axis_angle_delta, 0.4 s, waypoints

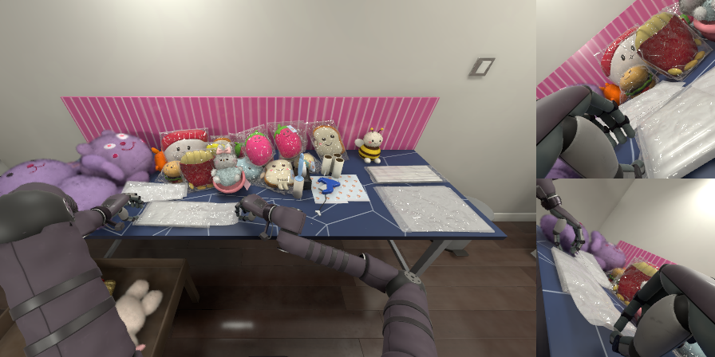R 625 119 776, 34 55 -76, 44 62 65, 0, tips 15 29 139, 16 42 140, 7 36 70, -9 34 61, -22 34 55. L 641 530 775, 47 -3 -88, -88 6 -47, 30, tips 15 -19 140, 21 -64 141, 4 -65 140, -12 -65 136, -27 -68 121. Head 0 38. Camera 59 1 1400, 79 0 -62, 0 -100 0

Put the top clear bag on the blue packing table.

right position: -0.3 -12.9 -0.1; rotation: -0.64 -0.04 -0.77 3.4; thumb: 0.0 0.4 -0.1; index: 0.1 -0.4 -0.2; middle: 0.0 0.0 0.0; ring: 0.0 0.0 0.0; little: 0.0 0.0 0.0
left position: 0.0 0.0 -0.2; gripper: 3.6; thumb: 0.0 0.5 0.1; index: 0.0 0.0 0.0; middle: 0.0 0.0 0.0
